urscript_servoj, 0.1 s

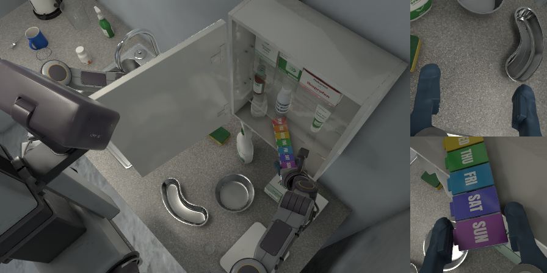R joints 100 42 72 63 36 -31 77, 582 -221 342, 45 58 -68, 79 -61 0, 51. L joints 117 47 28 97 7 -37 66, 413 198 249, 5 -68 -73, -100 -7 0, 72. Torso joints 737. Base. Camera 222 -367 1303, 23 37 -90, 74 -67 -9
servoj([1.7481, 0.7262, 1.2497, 1.1010, 0.6282, -0.5394, 1.3441]) # right
rq_move(74) # right
servoj([2.0353, 0.8259, 0.4934, 1.6885, 0.1261, -0.6507, 1.1581]) # left
rq_move(1) # left
set_torso([0.737])
set_base([0.000, 0.000, 0.0000])

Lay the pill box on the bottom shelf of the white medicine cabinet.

servoj([1.7479, 0.7266, 1.2502, 1.1019, 0.6280, -0.5388, 1.3446]) # right
rq_move(49) # right
